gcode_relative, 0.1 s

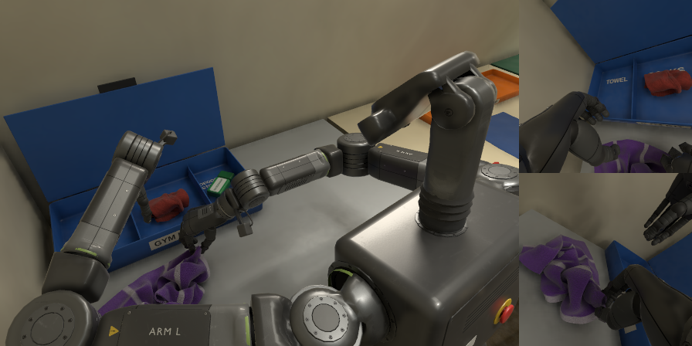R 469 235 71, 11 21 -97, 43 87 23, 5, tips 16 32 125, 22 50 126, 4 53 127, -13 47 122, -28 49 109. L 535 332 201, -8 -5 -100, -88 -47 9, 50, tips 15 -14 124, 21 -79 125, 4 -80 125, -12 -80 122, -28 -82 110. Base. Camera -94 411 777, 64 -43 -64, -57 -82 -3

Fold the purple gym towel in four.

T1 G91 G1 X1.5 Y0.3 Z-0.9 A0.0 B0.0 C0.0 S0.0
T2 G91 G1 X1.4 Y0.4 Z-0.9 A-0.1 B0.1 C0.0 S50.7
M100 (base) -6.3 -1.5 -0.4
